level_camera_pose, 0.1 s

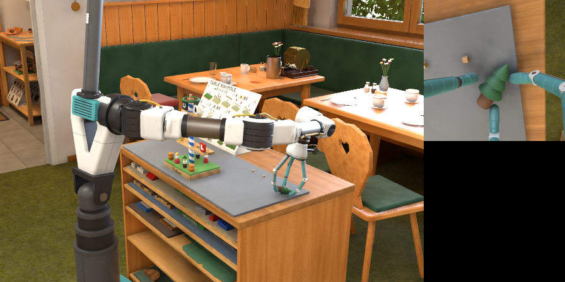R 269 839 1889, -26 96 3, -11 0 -99, 50, tips 0 -33 199, 27 15 199, -27 16 199. Base. Camera 1628, 0 32 95, 100 0 0
R567710722474596503489500401050t500500500i500500500m500500500 B500500500

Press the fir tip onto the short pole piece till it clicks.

R567710722474597503489500401052t500500501i502501501
